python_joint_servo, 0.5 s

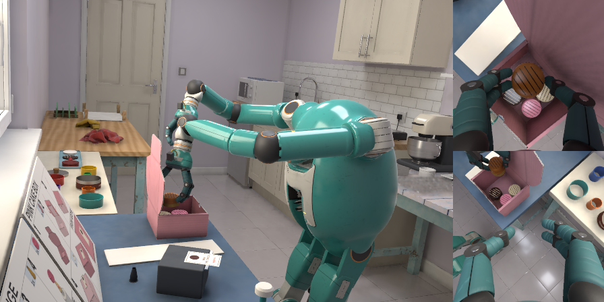R joints 51 73 -19 106 93 -80 79, 500 -271 238, 35 42 -84, 77 -64 0, 44, tips 0 -31 146, 12 30 147, -12 30 147. L joints 90 12 -60 55 -127 100 13, 579 -1 119, 24 26 -93, 72 -69 -1, 52, tips 0 35 146, 12 -34 147, -12 -34 147. Torso joints 480. Base. Camera 894 1283 560, -35 -91 -21, -94 34 9
right.servo_j([0.895, 1.281, -0.338, 1.852, 1.631, -1.395, 1.383])
right.gripper.move(0.044)
right.move_thumb(0.000, -0.031, 0.146)
right.move_index(0.012, 0.030, 0.147)
right.move_middle(-0.012, 0.030, 0.147)
left.servo_j([1.573, 0.202, -1.051, 0.967, -2.208, 1.751, 0.219])
left.gripper.move(0.052)
left.move_thumb(0.000, 0.035, 0.146)
left.move_index(0.012, -0.034, 0.147)
left.move_middle(-0.012, -0.034, 0.147)
torso.move(0.480)
base.move(0.000, 0.000, 0.000)

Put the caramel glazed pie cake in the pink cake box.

right.servo_j([0.894, 1.282, -0.338, 1.853, 1.631, -1.394, 1.383])
left.servo_j([1.516, 0.177, -1.092, 0.934, -2.237, 1.676, 0.226])
left.gripper.move(0.049)
left.move_thumb(0.000, 0.033, 0.146)
left.move_index(0.012, -0.032, 0.146)
left.move_middle(-0.012, -0.033, 0.146)
